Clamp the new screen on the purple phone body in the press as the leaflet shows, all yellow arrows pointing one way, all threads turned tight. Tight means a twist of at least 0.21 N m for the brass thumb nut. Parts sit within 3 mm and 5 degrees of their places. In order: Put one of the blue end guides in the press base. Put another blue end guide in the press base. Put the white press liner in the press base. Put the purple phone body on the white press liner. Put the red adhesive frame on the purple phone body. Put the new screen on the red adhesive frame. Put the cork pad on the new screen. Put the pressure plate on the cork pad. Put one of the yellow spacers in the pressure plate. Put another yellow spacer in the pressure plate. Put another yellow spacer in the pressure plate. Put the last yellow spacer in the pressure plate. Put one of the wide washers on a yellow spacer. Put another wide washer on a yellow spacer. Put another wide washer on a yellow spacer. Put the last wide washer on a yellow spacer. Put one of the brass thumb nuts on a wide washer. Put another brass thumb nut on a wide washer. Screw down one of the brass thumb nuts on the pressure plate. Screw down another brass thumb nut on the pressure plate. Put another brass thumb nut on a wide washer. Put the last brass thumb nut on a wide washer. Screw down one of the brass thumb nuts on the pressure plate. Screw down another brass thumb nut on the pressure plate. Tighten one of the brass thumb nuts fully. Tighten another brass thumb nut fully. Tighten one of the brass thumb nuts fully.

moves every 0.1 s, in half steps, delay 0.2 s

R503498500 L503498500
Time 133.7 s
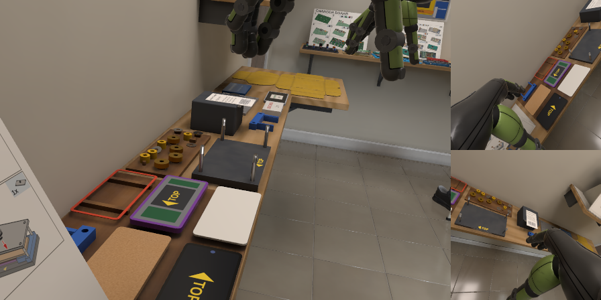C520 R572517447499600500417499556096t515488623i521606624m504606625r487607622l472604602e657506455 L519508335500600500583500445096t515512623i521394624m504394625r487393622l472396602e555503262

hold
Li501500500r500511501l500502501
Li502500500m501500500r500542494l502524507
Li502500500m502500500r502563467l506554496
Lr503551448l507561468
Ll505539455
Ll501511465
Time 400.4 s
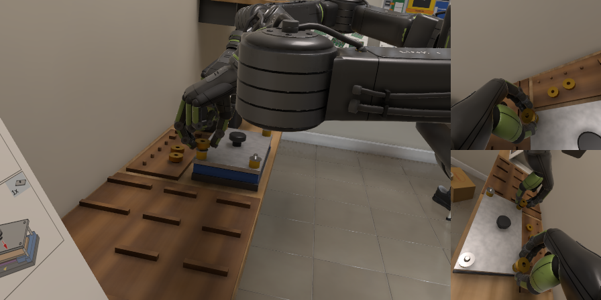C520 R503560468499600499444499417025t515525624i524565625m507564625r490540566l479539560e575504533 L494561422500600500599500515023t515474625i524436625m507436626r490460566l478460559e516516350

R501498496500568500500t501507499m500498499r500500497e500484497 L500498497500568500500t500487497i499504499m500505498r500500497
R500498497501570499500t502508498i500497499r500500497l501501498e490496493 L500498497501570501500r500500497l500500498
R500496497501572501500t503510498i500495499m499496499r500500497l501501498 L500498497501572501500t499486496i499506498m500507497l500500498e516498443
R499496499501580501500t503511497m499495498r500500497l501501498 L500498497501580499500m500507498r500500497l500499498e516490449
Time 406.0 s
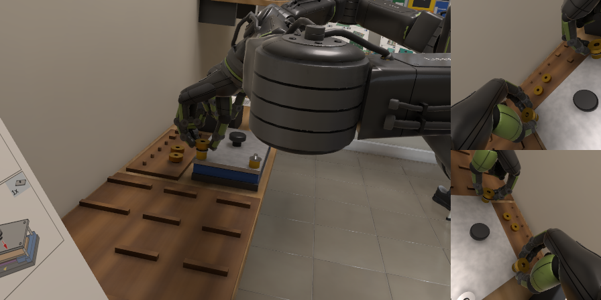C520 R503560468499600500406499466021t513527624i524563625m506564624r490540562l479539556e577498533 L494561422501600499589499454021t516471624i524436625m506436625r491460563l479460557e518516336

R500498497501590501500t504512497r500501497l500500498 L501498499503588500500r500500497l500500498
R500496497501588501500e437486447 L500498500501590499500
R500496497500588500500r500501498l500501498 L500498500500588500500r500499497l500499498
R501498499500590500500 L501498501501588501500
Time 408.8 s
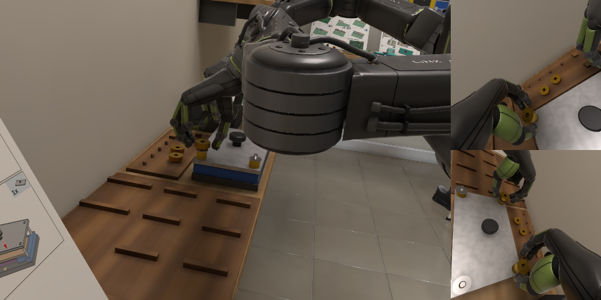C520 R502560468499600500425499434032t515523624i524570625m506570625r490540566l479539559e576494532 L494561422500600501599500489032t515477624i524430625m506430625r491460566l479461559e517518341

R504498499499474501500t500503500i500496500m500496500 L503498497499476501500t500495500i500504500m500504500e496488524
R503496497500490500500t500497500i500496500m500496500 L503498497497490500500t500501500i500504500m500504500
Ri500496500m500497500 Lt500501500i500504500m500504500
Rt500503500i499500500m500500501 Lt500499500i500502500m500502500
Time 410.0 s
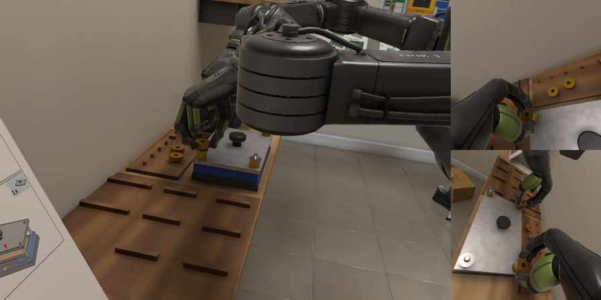C520 R503560468499600499443499418020t514528624i523563625m506562625r491540561l480539555e575504533 L494561422500600500599500515020t515471624i524436625m506436625r491460562l480461556e516517350

R501502499501568501500 L501498499500568500500r500500497l500500498
R501502499500570500500r500501498l500501498e496492496 L501498499501568501500l500499498
R501502499500570500500 L500498500503570500500
R501500499501576501500 L501498501501576499500r500499499l500499498
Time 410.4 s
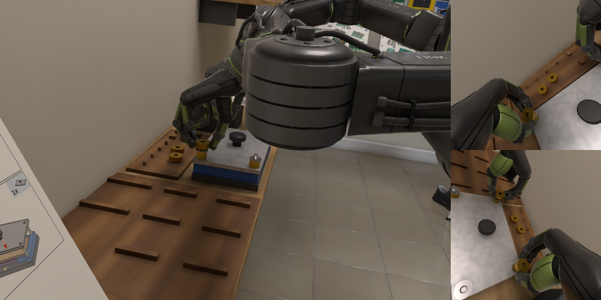C520 R503560468499600500413499451020t514528624i523563625m506562625r491540558l479539553e577498533 L494561422501600499595499470020t516471624i524436625m506437625r490460559l479460553e517517340

R501500499501584501500r499501499l500501499 L503498500500582500500e514490460
R501500499500588500500 L503498500501586501500
R501500499500588500500 L503498500503588500500r499499499l500499499
R501500499503586500500t504514496m500494498r500502499l500501500e435486440 L503498500501586499500
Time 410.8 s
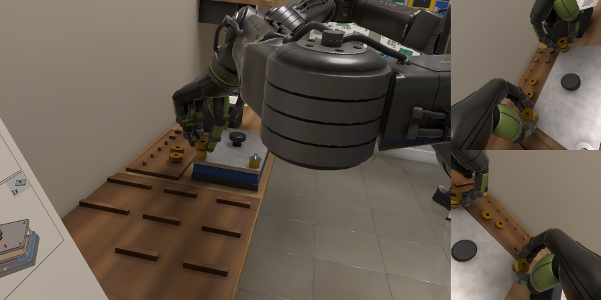C520 R503560468499600500400499507020t514528624i523563625m506562625r490541557l479541551e572497530 L494561422501600499563499422020t516471624i523437625m506437625r491459557l479459551e520516329

R501500499503586500500 L501498501500586500500
R501500499503588500500 L501498501501588501500t500486496r500498499
R503500500500590500500e445504436 L504498501501592501500
R504500499500594500500e451478424 L504498501500594500500
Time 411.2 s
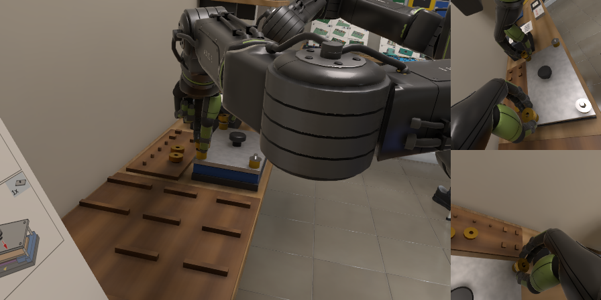C520 R503560469499600501424499566020t514528624i523563625m506562625r490543556l478542551e560495519 L494561422501600499504499400020t516472624i523437625m506437624r490459556l478458551e521518329

R503500497501588499500t503510498i500496499m500496499e461454420 L504498501500588500500t499490498i500504499m500503499
R501500499501558499500t500503500i500498500m500499500 L504498501500560500500t500497500i500501500m500501500r500501500
R501500499500526500500t500498500i500501500m500501500 L504498501500528500500t500501500i500499500m500498500
R503500500500504500500t500496500i500503500m500503500e497496492 L504498501497504500500t500503500i500496500m500496500
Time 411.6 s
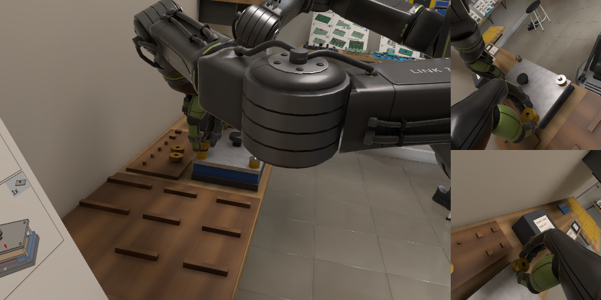C520 R503560469499600501478499598020t514528624i524564625m506563625r490543556l478542551e550491504 L494561422500600500443500418020t516472624i524437625m506437624r490457556l478458551e517521342

R503500500500484500500t501495500i500504500m500504500 L504498501497484500500t499503500i500496500m500495500
R501498499500450500500m500503500 L501498499499450501500t499502499
R500498500500422500500t500499500i500502500m500504500r500499502l500499501 L501500499499420501500
R503496500500410500500i500502500r500498504l501498503e543490559 L503498497500410500500m500499500r500500501l500500501
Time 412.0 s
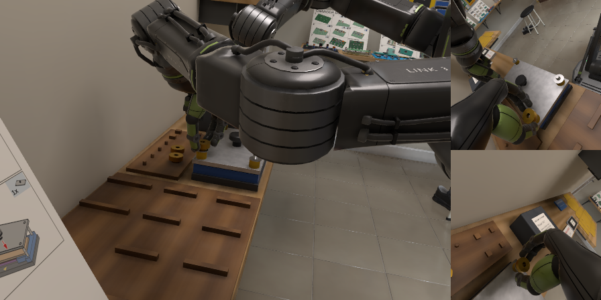C520 R503560469499600501474499597028t514524624i524567625m506567625r490543556l478542551e549489502 L494561423501600499446500416028t517476625i524433625m506433625r490458556l478458551e517521344

R503498500500408500500t501500500i500502500r500499503l501497504 L503496500500410500500t499500500i500499500m500498500r500502503l501503503
R500498500500412500500m500501500r500499506l501499505 L501498501500412500500i500498500r500501506l500501504
R501500501500416500500e555506559 L501500501500414500500l501502504
R501498501499416501500r500499504l500499503 L501498499501414499500r500500503l500501505e503492491
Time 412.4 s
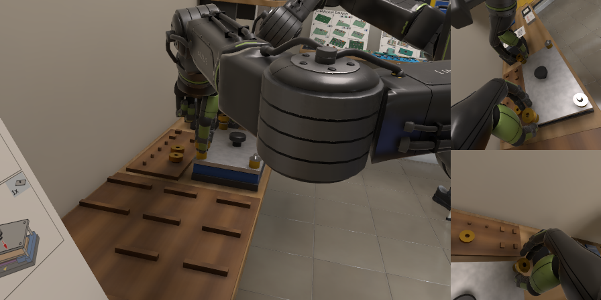C520 R503560468499600501420499560032t515523624i524569625m506570625r490541560l479539554e558488514 L494561422500600499510499400031t516477624i524432625m506431625r490459558l479460552e520519331

R501496499497414500500r500500502l500500502 L501496499501412501500r500500502
R501498499499412499500r500500502l500500502e550512543 L500498500501410501500r500500502l500500503
R501498501499418499500e539498526 L500498500500418500500r500500502
R501498501497428500500 L500498500500428500500r500500502l501500502
